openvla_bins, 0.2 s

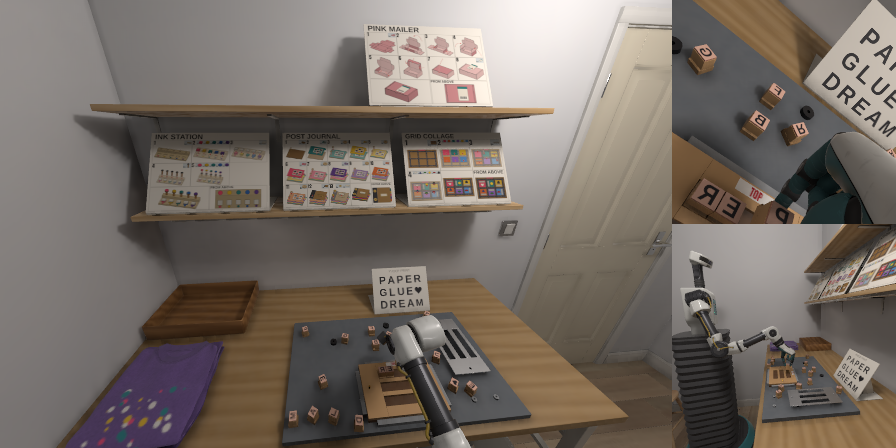R 203 426 707, 1 96 29, -6 -29 96, 7, tips 15 31 124, 15 61 125, 6 45 63, -10 42 56, -22 41 51. Base. Camera 757, 0 -93 -37

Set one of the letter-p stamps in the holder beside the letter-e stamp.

127 138 131 128 128 128 0 128 128 128 128 128 128 128 128 128 128 128 128 128 128 128 128 128 128
